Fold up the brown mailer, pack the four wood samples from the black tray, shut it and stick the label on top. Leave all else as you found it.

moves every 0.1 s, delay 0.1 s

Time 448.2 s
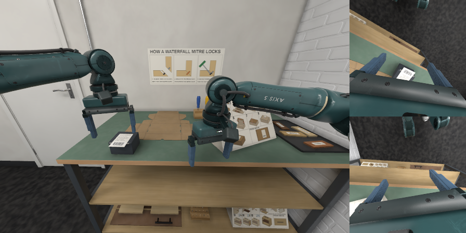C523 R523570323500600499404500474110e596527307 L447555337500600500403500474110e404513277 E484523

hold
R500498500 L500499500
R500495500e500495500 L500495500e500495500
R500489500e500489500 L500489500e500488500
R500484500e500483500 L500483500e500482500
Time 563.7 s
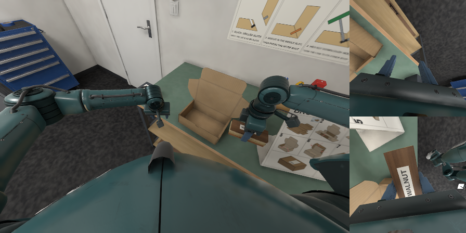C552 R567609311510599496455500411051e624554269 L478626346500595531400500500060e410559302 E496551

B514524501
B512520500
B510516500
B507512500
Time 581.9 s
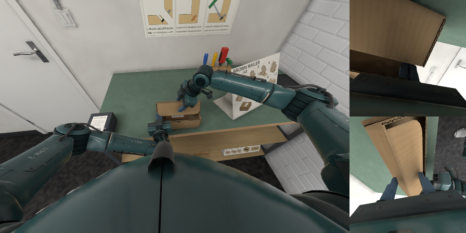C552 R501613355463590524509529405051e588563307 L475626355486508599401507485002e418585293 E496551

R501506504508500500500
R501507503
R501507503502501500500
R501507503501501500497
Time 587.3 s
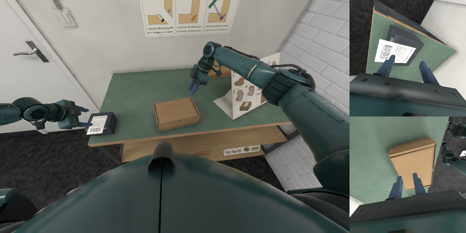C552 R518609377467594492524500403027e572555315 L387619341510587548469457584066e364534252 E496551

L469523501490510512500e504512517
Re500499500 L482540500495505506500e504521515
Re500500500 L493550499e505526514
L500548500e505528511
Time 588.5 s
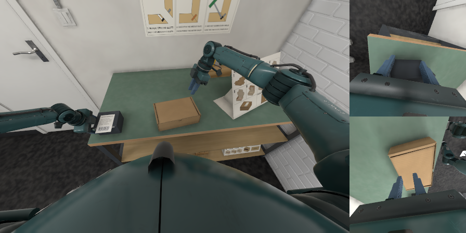C552 R518608377467594492524500403027e573554315 L390642343500594534488466593066e370546267 E496551

L546500506e512502520
L546500506e513500521
L545500506
L544500505
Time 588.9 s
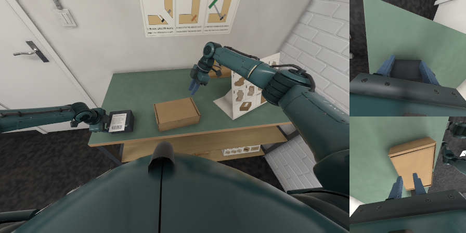C552 R518609377467594492524500403027e573555315 L406643346500594534488466593066e374548274 E496551

L545500505
L546500505
L546500506
L545500505
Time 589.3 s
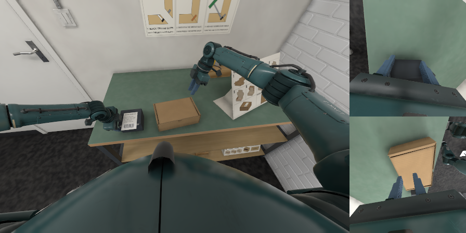C552 R518609377467594492524500403027e573555315 L421643347499594534487466593066e380550282 E496551

L535500504
L521500502e510500510
L509500500500501499500
hold
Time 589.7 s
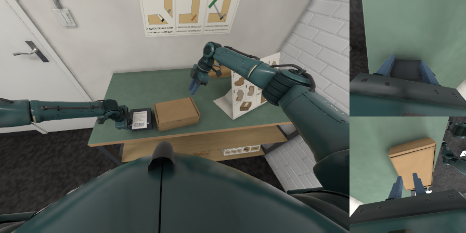C552 R518609377467594492524500403027e572554315 L432643349500594534488466593066e385551287 E496551

L506500500500501499490
L500489498
L490471496500501499486
R500500500 L486458491503502499500
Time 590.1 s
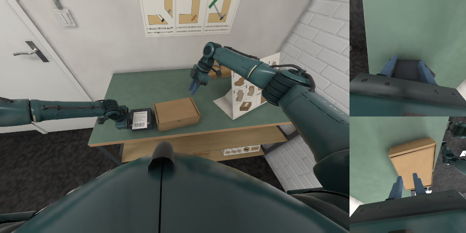C552 R518609377467594492524500403027e572555315 L432642348500594534488466593056e385550287 E496551

L492457484507502498496
L507463478513503496500
L521468474518505495496
L530472470520506495500
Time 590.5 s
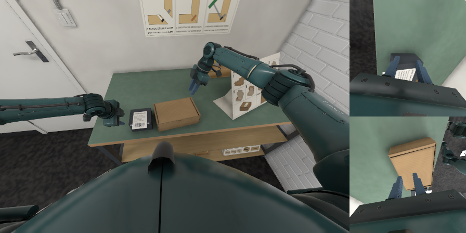C552 R518609377467594492524500403027e572555315 L430625343504590544489457590043e374544275 E496551

L532472469521506495496
L533472470521506494500
L533472470521506494500e495513486
L525479477516504495500e498509493
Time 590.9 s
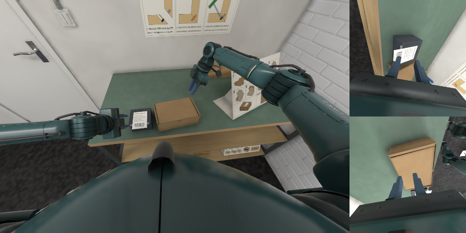C552 R518609377467594492524500403027e572555315 L442612330515572567492433574035e369548265 E496551

L512490489508502497500
hold
hold
L500503501501500500500
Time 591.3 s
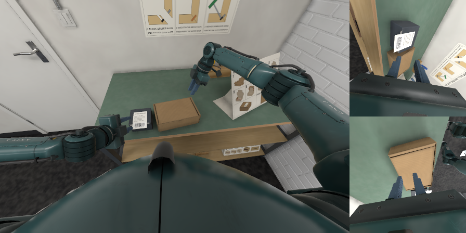C552 R518609377467594492524500403027e572555315 L449607324521561576491423564035e368550263 E496551

L500515502506500501500
L500529503511501502500
L500536503514501502500
L501535503514501502500
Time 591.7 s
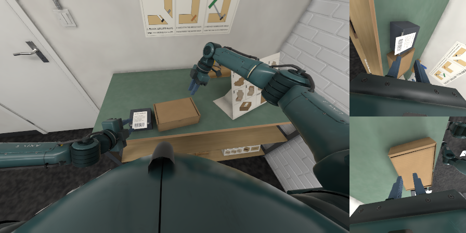C552 R518609377467594492524500403027e572555315 L449613325520555581493418557035e369555264 E496551

L502528505511501501500
L502521509508501501500
L502514513e509509511
L503509514
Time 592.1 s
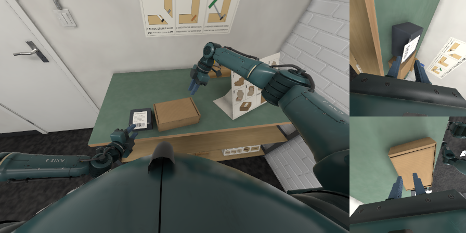C552 R518609377467594492524500403027e572555315 L449625327520541589495410543035e373566265 E496551

L503506514
L503506513
L502504508
hold
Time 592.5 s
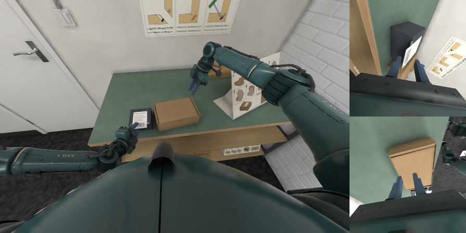C552 R518609377467594492524500403027e572554315 L451628333521540589495409542035e376567270 E496551

hold
L500500500500500500488
hold
hold
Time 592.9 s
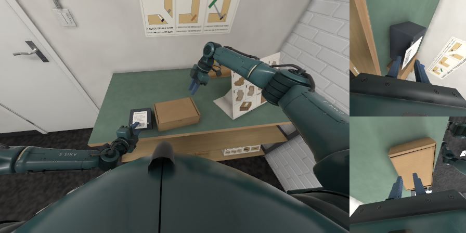C552 R518609377467594492524500403027e572555315 L451629334520541589495410542032e377568270 E496551

hold
L500500500500500500488
hold
hold
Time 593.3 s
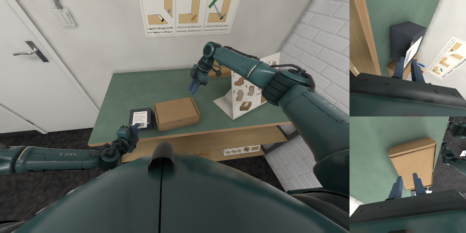C552 R518609377467594492524500403027e572555315 L451629334520540589495410542014e377568270 E496551

hold
L500500500500500500489
hold
hold
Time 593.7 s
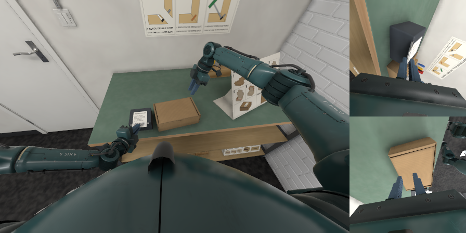C552 R518609377467594492524500403027e572555315 L451629334520540589495410542002e377568270 E496551

hold
L500504498
hold
hold
L500491498
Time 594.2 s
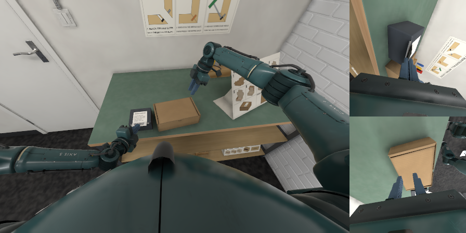C552 R518609377467594492524500403027e572555315 L451628334520539590495409541000e377568270 E496551

L500477499
L502468500
L508468503500499500500e499486507
L524473511499498500500e514495524
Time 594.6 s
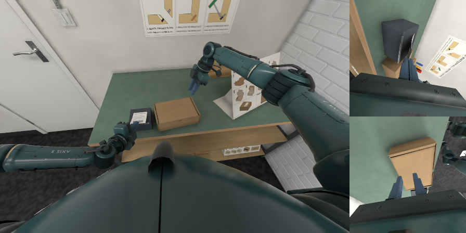C552 R518609377467594492524500403027e572555315 L451620334521540589495409542000e374564269 E496551

L540479518499498500500e529503539
L549484522499497500500e540508546
L552488522499497500500e547510544
L552489522499497500500e549508539
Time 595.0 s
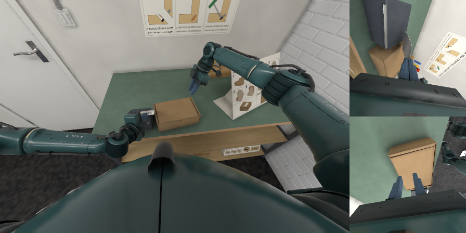C552 R518609377467594492524500403027e572555315 L465611340518541589494410543000e385564283 E496551

L551489522499497499500e551506534
L551488522498497499500e552504529
L552488522498497500500e553502525
L552488522499497500500e555500521
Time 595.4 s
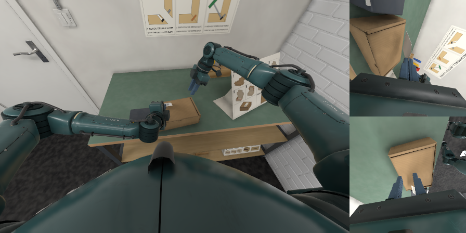C552 R518609377467594492524500403027e572555315 L487606349514543589491411545000e406567298 E496551

L548489520499497499500e551499516
L531493512
hold
L499500501
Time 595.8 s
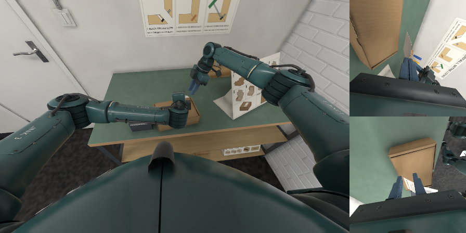C552 R517609377467594492524500403027e572555315 L506602357511545589489412546000e425566304 E496551

hold
R500501500 L500503500
R497506500 L500519501502500501500
R494511499 L499536502504500501500
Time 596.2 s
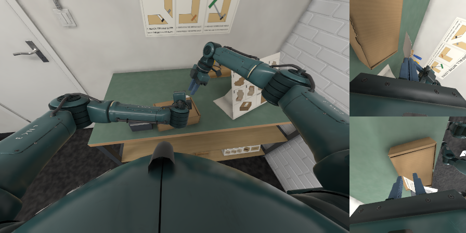C552 R518609377467594492524500403027e572555315 L506602357511545589489412546000e425567304 E496551

R492513498499499500500 L499541499505500501500
R492513498 L500535495506500502500
R491513498500499500500 L501529493506500502500e509515493
R490513498 L502525494506500501500
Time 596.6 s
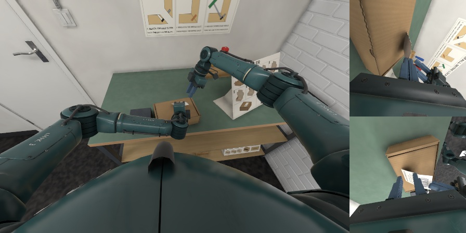C552 R515614376467594491524499403027e569557315 L506617357510539592490409540000e428575301 E496551

R485516495499499500500 L501521496506501501500
R480519492498499500500 L500518496506501502500
R474519491497499499500 L500510498504500501500
R475518491497499499500
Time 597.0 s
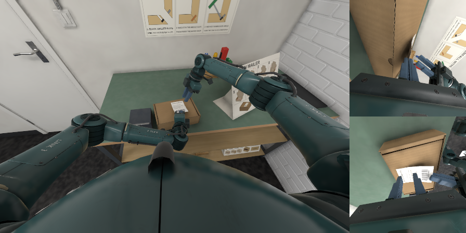C552 R508621374467594490526498403027e564560315 L506627355510531595493405531000e431581298 E496551

R482517493 L500500500
R491516496
R497515499
R499512500501500500500
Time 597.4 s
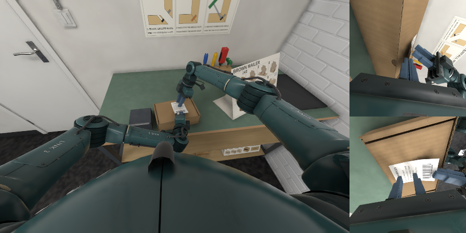C552 R501628371468594487527495404027e557564315 L506627355509529595493405530000e432582298 E496551

R500507500504502501500
R501507500508503502500
R501507500509503502500
R501507500509503502500
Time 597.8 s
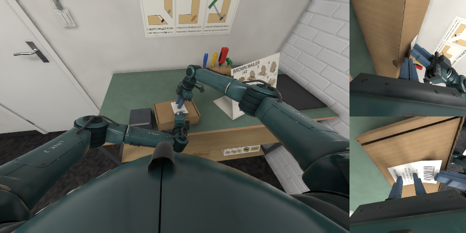C552 R500630372466594492525501403028e561566314 L506628355509530595493405531000e432582298 E496551

R500507500506502502500
R500507500503501501500
hold
hold
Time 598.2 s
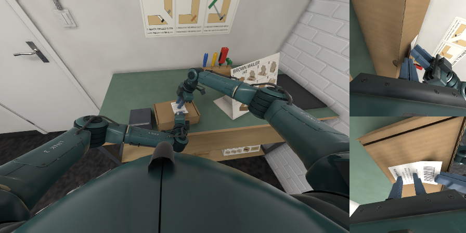C552 R501630372464593501522509403028e567567313 L506628355509531595493405531000e432582298 E496551

L501496500501500500510
L500494500501500500513
L500493500
L501496496501500501507
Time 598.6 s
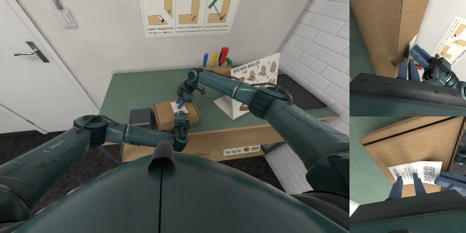C552 R501630372464593501522509403028e567567313 L506627355509530595492405531010e432582298 E496551

R500508500 L503495487
R500506499 L504494475499500500511e500502500
R501498497e507496500 L494491466495500498500e488499500
R502490493 L479488464492500498514e473496498
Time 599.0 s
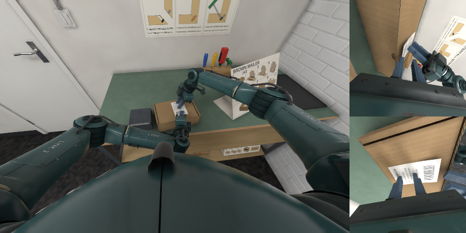C552 R501630372464593501522510403027e567567313 L507624349509530595493405531026e432582298 E496551

R504488484502501500500 L468486462490499497500e463493496
R505495475 L466487463489499497500
R506504479501500501500 L477491476492500498500
R503508488
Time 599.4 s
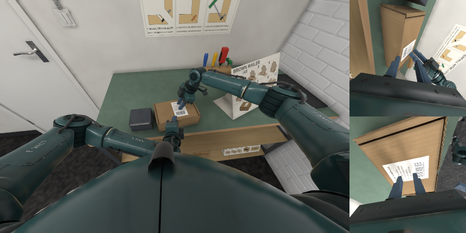C552 R502627365465594503521511403027e575565311 L496619333511542590489410543040e418579297 E496551

R502511495 L499500500
R501512497
R500508499
hold
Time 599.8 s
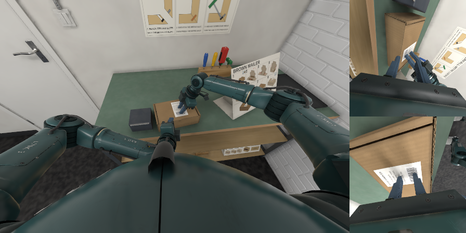C552 R503630362464593503521512403027e578567310 L494618331511545589489412546040e415579296 E496551

hold
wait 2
L500500501
L500500502
hold
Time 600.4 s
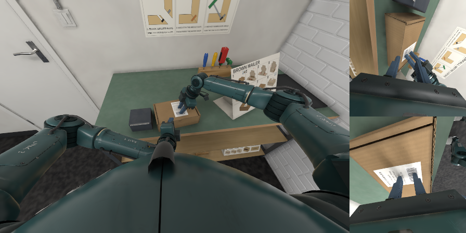C552 R503631362464593503521511403027e578567310 L494618331511545589489412546040e415579296 E496551

hold
hold
R498497506495499498500 L500501500500499500515
R496490514491497497500 L500501500500499500530
R494489521490496497500 L500500501500500500500
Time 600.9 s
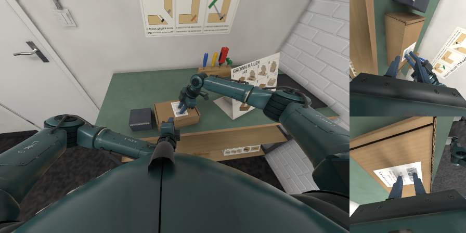C552 R503630362465594500522508403028e576567311 L494618332511544589489412546043e415579296 E496551

R494495521491496497500
R495501516493497498500
R497506510496499499500
R500510504499500500500
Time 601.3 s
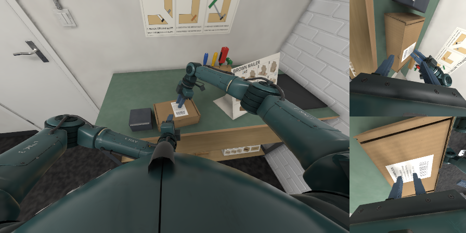C552 R501628370468594486527495404027e558563315 L494618332511544589489412545070e416579296 E496551

R501511501501500500500
R501508501504501501500
R501507501506503501500
R501506500507503501500
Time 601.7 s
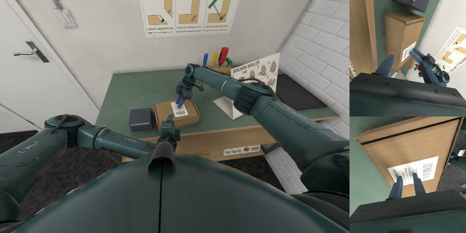C552 R500630372468594487527496404027e556565315 L494618332511544589489412545070e416579296 E496551

R501506500507503501500
R501505500505502501500
R501505500503501501500
hold
